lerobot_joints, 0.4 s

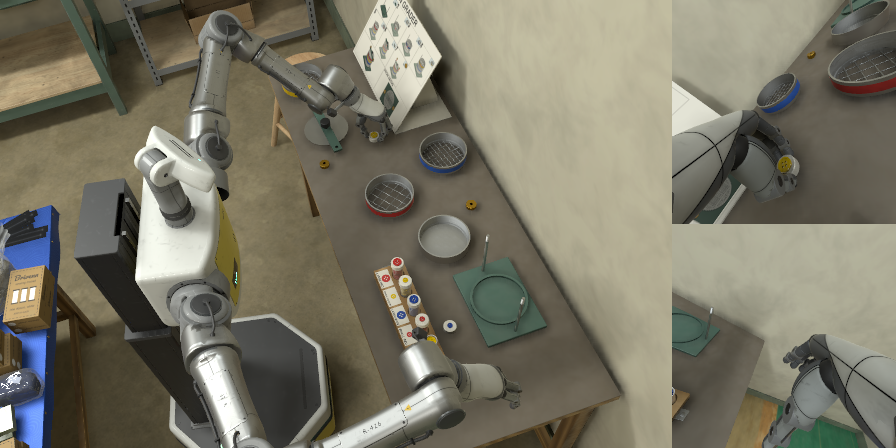R joints 75 93 -59 90 -87 67 -163, 623 -449 303, 0 0 -100, 100 0 0, 104, tips 9 -10 133, 25 112 135, 7 113 135, -11 113 131. L joints 47 102 -80 117 64 -19 31, 533 515 29, 0 0 -100, -96 28 0, 24, tips 15 -30 134, 27 -69 135, 7 -71 135, -12 -47 60. Torso joints 645. Base. Camera 428 -920 1597, -2 58 -81, 99 -10 -10
{"right_j1.pos": 75.2, "right_j2.pos": 93.4, "right_j3.pos": -59.2, "right_j4.pos": 89.5, "right_j5.pos": -87.1, "right_j6.pos": 66.6, "right_j7.pos": -162.8, "right_grip.pos": 100, "right_thumb_x.pos": 8.8, "right_thumb_y.pos": -10.0, "right_thumb_z.pos": 133.1, "right_index_x.pos": 24.9, "right_index_y.pos": 112.2, "right_index_z.pos": 134.9, "right_middle_x.pos": 6.5, "right_middle_y.pos": 112.7, "right_middle_z.pos": 135.3, "right_ring_x.pos": -11.4, "right_ring_y.pos": 113.1, "right_ring_z.pos": 131.3, "left_j1.pos": 47.2, "left_j2.pos": 101.5, "left_j3.pos": -80.3, "left_j4.pos": 117.0, "left_j5.pos": 63.7, "left_j6.pos": -18.6, "left_j7.pos": 31.3, "left_grip.pos": 23, "left_thumb_x.pos": 15.3, "left_thumb_y.pos": -30.2, "left_thumb_z.pos": 133.7, "left_index_x.pos": 27.3, "left_index_y.pos": -69.3, "left_index_z.pos": 135.4, "left_middle_x.pos": 7.4, "left_middle_y.pos": -71.0, "left_middle_z.pos": 134.9, "left_ring_x.pos": -11.5, "left_ring_y.pos": -47.0, "left_ring_z.pos": 60.1, "t1.pos": 645.5, "forward.pos": 0.0, "left.pos": 0.0, "turn_left.pos": 0.0}

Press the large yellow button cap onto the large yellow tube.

{"right_j1.pos": 75.2, "right_j2.pos": 93.3, "right_j3.pos": -59.2, "right_j4.pos": 89.5, "right_j5.pos": -87.1, "right_j6.pos": 66.6, "right_j7.pos": -162.8, "right_grip.pos": 100, "right_thumb_x.pos": 8.8, "right_thumb_y.pos": -9.9, "right_thumb_z.pos": 133.1, "right_index_x.pos": 24.9, "right_index_y.pos": 112.2, "right_index_z.pos": 134.9, "right_middle_x.pos": 6.5, "right_middle_y.pos": 112.7, "right_middle_z.pos": 135.4, "right_ring_x.pos": -11.4, "right_ring_y.pos": 113.0, "right_ring_z.pos": 131.4, "left_j1.pos": 52.5, "left_j2.pos": 104.1, "left_j3.pos": -75.6, "left_j4.pos": 125.4, "left_j5.pos": 65.3, "left_j6.pos": -28.5, "left_j7.pos": 36.0, "left_grip.pos": 8, "left_thumb_x.pos": 18.2, "left_thumb_y.pos": -67.0, "left_thumb_z.pos": 117.8, "left_index_x.pos": 23.2, "left_index_y.pos": -49.6, "left_index_z.pos": 128.4, "left_middle_x.pos": 5.4, "left_middle_y.pos": -53.1, "left_middle_z.pos": 127.0, "left_ring_x.pos": -11.5, "left_ring_y.pos": -47.0, "left_ring_z.pos": 60.2, "t1.pos": 645.4, "forward.pos": 0.0, "left.pos": -0.1, "turn_left.pos": 0.0}
